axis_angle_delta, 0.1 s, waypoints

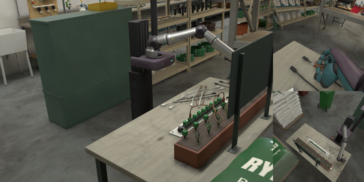R 522 335 55, -42 -7 -91, -16 99 0, 1, tips 17 36 106, 20 58 108, 7 45 62, -10 43 56, -22 42 51. Base. Camera 1403 -1677 845, -63 68 -38, 75 66 -6

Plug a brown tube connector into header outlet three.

position: 0.0 0.0 0.3; rotation: 0.24 0.38 0.89 0.8; gripper: 0.0; thumb: 0.1 0.9 -0.4; index: 0.1 -0.9 -0.5; middle: 0.0 -0.1 0.0; ring: 0.0 0.0 0.0; little: 0.0 0.0 0.0
base: 0.0 0.0 0.0
